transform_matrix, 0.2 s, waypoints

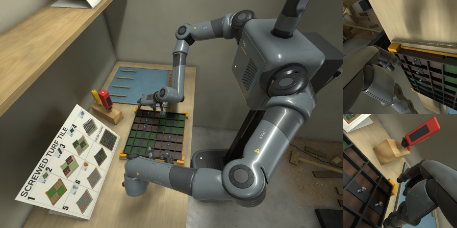R 559 -128 959, 9 -34 -93, 97 -19 16, 63, tips 17 2 125, 28 95 127, 6 68 117, -13 41 66. L 486 195 997, -3 -97 -24, 76 -18 63, 94, tips 17 8 123, 29 -101 125, 6 -103 125, -13 -40 67. Base. Camera 448 561 1726, -3 -63 -77, -100 5 0
right matrix: 0.237 0.967 0.089 0.559 0.919 -0.194 -0.344 -0.128 -0.316 0.163 -0.935 0.959; gripper: 0.063; thumb: 0.017 0.002 0.125; index: 0.028 0.095 0.127; middle: 0.006 0.068 0.117; ring: -0.013 0.041 0.066
left matrix: 0.649 0.760 -0.031 0.486 0.160 -0.177 -0.971 0.195 -0.743 0.626 -0.237 0.997; gripper: 0.094; thumb: 0.017 0.008 0.123; index: 0.029 -0.101 0.125; middle: 0.006 -0.103 0.125; ring: -0.013 -0.040 0.067
base: 0.000 0.000 0.000

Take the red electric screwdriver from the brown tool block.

right gripper: 0.096; thumb: 0.017 -0.013 0.122; index: 0.029 0.106 0.124; middle: 0.006 0.106 0.125
left ring: -0.013 -0.041 0.067
